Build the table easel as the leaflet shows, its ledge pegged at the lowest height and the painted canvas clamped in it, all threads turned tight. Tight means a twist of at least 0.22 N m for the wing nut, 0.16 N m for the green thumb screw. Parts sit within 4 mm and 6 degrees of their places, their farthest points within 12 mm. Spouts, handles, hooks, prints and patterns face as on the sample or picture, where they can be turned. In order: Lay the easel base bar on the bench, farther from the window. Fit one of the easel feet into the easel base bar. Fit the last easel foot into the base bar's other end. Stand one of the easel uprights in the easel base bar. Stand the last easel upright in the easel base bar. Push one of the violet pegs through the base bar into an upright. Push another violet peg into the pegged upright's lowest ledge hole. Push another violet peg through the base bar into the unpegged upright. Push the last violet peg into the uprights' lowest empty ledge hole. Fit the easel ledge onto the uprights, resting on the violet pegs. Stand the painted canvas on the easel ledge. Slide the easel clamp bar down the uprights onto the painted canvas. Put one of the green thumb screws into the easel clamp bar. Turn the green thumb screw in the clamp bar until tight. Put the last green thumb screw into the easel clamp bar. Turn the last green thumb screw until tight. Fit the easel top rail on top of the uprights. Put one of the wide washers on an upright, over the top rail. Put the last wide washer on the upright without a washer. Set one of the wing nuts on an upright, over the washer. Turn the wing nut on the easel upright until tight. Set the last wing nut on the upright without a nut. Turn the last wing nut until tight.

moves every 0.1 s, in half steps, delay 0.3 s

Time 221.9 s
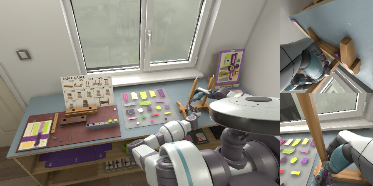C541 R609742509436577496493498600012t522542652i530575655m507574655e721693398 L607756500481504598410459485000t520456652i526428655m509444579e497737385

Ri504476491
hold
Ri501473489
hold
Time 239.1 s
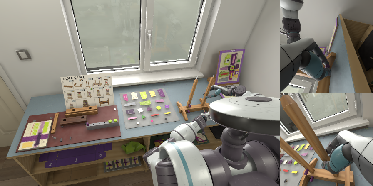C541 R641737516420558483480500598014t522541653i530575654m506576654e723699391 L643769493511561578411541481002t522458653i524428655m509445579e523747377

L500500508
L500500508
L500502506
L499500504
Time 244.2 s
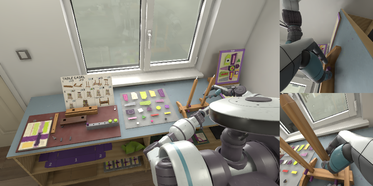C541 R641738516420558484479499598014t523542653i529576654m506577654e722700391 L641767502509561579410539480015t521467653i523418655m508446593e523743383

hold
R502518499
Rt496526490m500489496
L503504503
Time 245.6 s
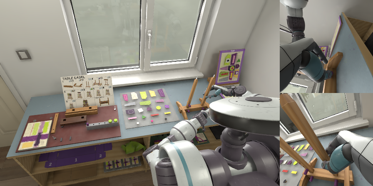C541 R641738516420558484480499598014t522542653i529576654m507577655e722700391 L642762495509561578411540479013t521465653i523418655m508446593e522745381

L405460462481484495500
L399464469483486495500
L393470474485488496500
L391470475485488496500
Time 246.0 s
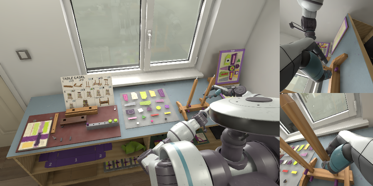C541 R641738516420558484480499598014t522542653i529576654m507577655e722700391 L630751483505570571415541466013t521465653i523418655m508446593e514749374

L390476477485488496500e419488478
L389478481486488498500
L388478485488490499500
L389480483488490497500
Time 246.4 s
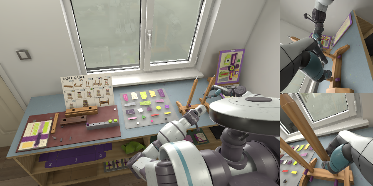C541 R641738516420558484480499598014t522542653i529576654m507577655e722700391 L608744476503577564420540455013t521465653i523418655m508446593e499749368

L386482484488490497500
L386484486488490499500
Rt496526490m500488495 L385484488488490499500
L385486488488490497500
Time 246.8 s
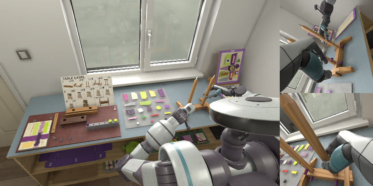C541 R641738516420558484480499598014t522542653i529576654m507577655e722700391 L585740471500582557425538446013t521465653i523418655m508446593e482746363

L385486488490492497500
L387486488490492497500
L387486488490492497500
L387488488490492497500
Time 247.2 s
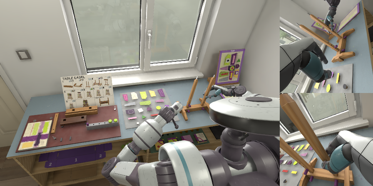C541 R641738516420558484480499598014t521542653i529576654m507576654e722700391 L558736467499586551430535438013t521465653i523418655m508446593e461738353

L387490490490492499500
L387492490490490499500e426440453
L387492490490490497500
L386492492490492497500
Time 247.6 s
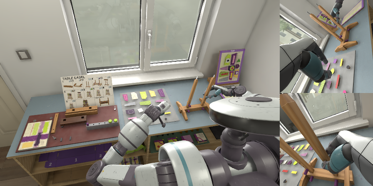C541 R641738516420558484480499598014t521542653i529576654m507576654e722700391 L534734464498589545434532432013t521465653i523418655m508446593e445728343

L386492492490492497500
L386494492490492497500
L386496492490490497500
L386496492490490497500
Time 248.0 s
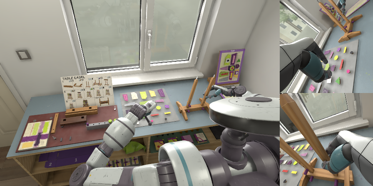C541 R641738516420558484480499598014t521542653i529575654m507576654e723700391 L514732462497592540438529427013t521465653i523418655m508446593e434718335

L388496493490492497500
L386498492490492497500
L386500492490490497500
L386500494490490497500
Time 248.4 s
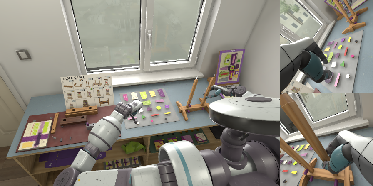C541 R641738516420558484480499598014t521542653i529575654m507576654e723700391 L490731459497594533444526421013t521465653i523418655m508446593e423704324

L386502494488490497500
L385504496488490497500
L385506496490490497500
L388508495490490497500
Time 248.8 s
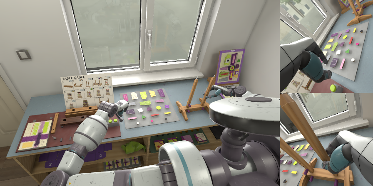C541 R641738516420558484480499598014t521542653i529575654m507576654e723700391 L466731457497596527449522416013t521465653i523418655m508446593e417692315

L388510495488488497500
L385512496488488497500
L385516496488488497500
L387520497486486496500
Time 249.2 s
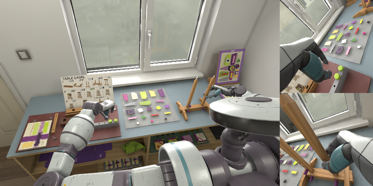C541 R641738516420558484480499598014t521542653i529575654m507576654e723700391 L442732455499598520456517412013t521465653i523418655m508446593e414684311

L390526500485484496500
L394534501485484496500
L406550502485484496500
L427562503486484496500
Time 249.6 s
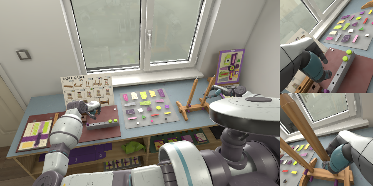C541 R641738516420558484480499598014t521542653i529575654m507576654e723700391 L415736453501600509466509406013t521465653i523418655m508446593e414684313

L458562503490488499500e508520525
L485552502e505512512
L499528502
hold
